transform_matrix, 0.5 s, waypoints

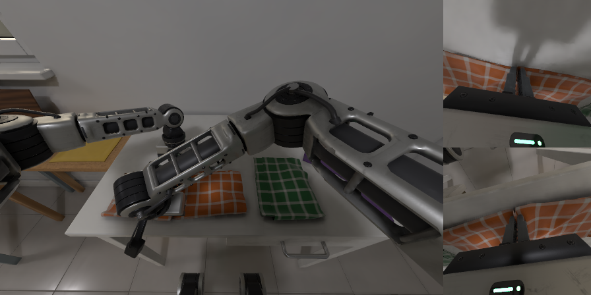R 298 144 162, 26 0 -97, 0 100 0, 4. L 434 148 157, -26 0 -97, 0 -100 0, 7. Base. Head 0 45. Camera 120 0 595, 71 0 -70, 0 -100 0
right matrix: -0.965 -0.001 0.261 0.298 -0.001 1.000 0.001 0.144 -0.261 0.001 -0.965 0.162; gripper: 0.004
left matrix: 0.966 -0.001 -0.258 0.434 -0.002 -1.000 -0.003 0.148 -0.258 0.003 -0.966 0.157; gripper: 0.007
base: 0.000 0.000 0.000
head: 0.001 0.783

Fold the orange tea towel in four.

right matrix: -0.965 -0.010 0.261 0.299 -0.010 1.000 0.003 0.144 -0.261 0.000 -0.965 0.204; gripper: 0.000
left matrix: 0.965 0.008 -0.262 0.433 0.007 -1.000 -0.007 0.147 -0.262 0.005 -0.965 0.197; gripper: 0.008
head: 0.002 0.781
